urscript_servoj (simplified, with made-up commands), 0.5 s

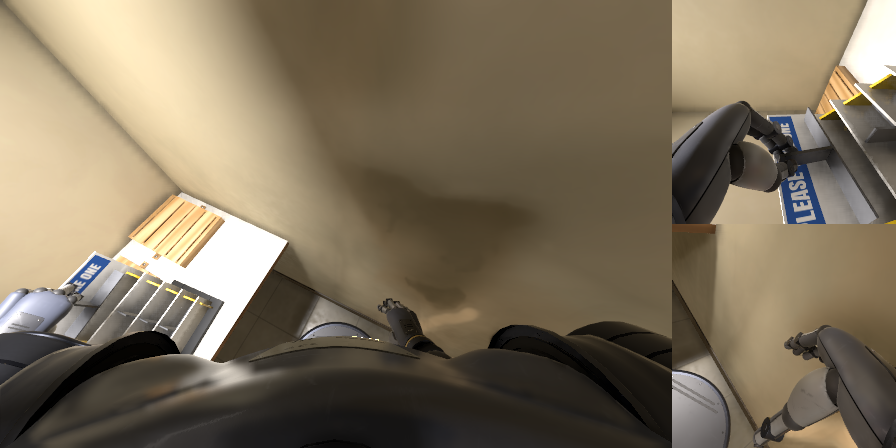R joints -57 12 -15 132 -12 -39 21, 174 -142 899, -6 11 -99, 100 8 -5, 96, tips 15 -12 123, 21 106 124, 4 106 125, -13 107 122, -28 104 102. L joints -35 2 76 131 76 -68 -91, 215 548 1110, 40 59 -70, -89 45 -13, 0, tips 15 -38 124, 23 -53 125, 6 -52 125, -10 -42 56, -22 -42 51. Torso joints 890. Base. Camera 116 -1 1585, 50 -1 -87, -2 -100 0
right: servoj([-1.0017, 0.2133, -0.2619, 2.3019, -0.2088, -0.6872, 0.3714])
right: rq_move(0)
right: set_thumb([0.015, -0.012, 0.123])
right: set_index([0.021, 0.106, 0.124])
right: set_middle([0.004, 0.106, 0.125])
right: set_ring([-0.013, 0.107, 0.122])
right: set_little([-0.028, 0.104, 0.102])
left: servoj([-0.6042, 0.0402, 1.3230, 2.2813, 1.3193, -1.1802, -1.5834])
left: rq_move(255)
left: set_thumb([0.015, -0.038, 0.124])
left: set_index([0.023, -0.053, 0.125])
left: set_middle([0.006, -0.052, 0.125])
left: set_ring([-0.010, -0.042, 0.056])
left: set_little([-0.022, -0.042, 0.051])
set_torso([0.890])
set_base([0.000, 0.000, 0.0000])

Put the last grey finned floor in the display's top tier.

right: servoj([-1.0015, 0.2125, -0.2624, 2.3018, -0.2097, -0.6875, 0.3711])
left: servoj([-0.5916, 0.0200, 1.2891, 2.2256, 1.3159, -1.1495, -1.6569])
left: set_thumb([0.016, -0.051, 0.119])
left: set_index([0.022, -0.046, 0.122])
left: set_middle([0.006, -0.046, 0.122])
set_base([0.000, 0.000, -0.0005])
